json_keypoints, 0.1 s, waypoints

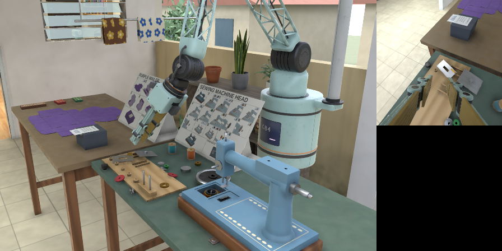R 785 -74 135, 36 -46 -81, -90 -41 -17, 40. Base. Camera 1348 1070 610, -54 -78 -32, -82 57 -1
{"arm": {"points": [741.6, -18.9, 232.9, 811.7, -61.9, 140.5, 757.6, -86.3, 130.4]}, "base": [0.0, 0.0, 0.000]}

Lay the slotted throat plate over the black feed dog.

{"arm": {"points": [740.1, -67.2, 211.9, 810.7, -101.7, 116.3, 767.3, -143.3, 118.2]}}
